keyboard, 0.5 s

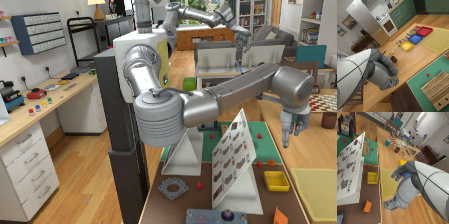R 346 417 677, -2 100 1, 66 1 76, 73, tips 12 8 134, 26 97 135, 6 96 135, -11 43 71. L 398 280 1415, 0 100 0, -97 0 26, 12, tips 16 -37 134, 26 -65 136, 7 -65 135, -11 -44 71. Base. Camera 769, -3 40 91, 100 8 0

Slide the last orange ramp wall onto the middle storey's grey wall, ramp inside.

R> a7 f82 s5 i2 q34 j1 x38 thumb 2 15 0 index 0 -17 0 middle 0 -18 0
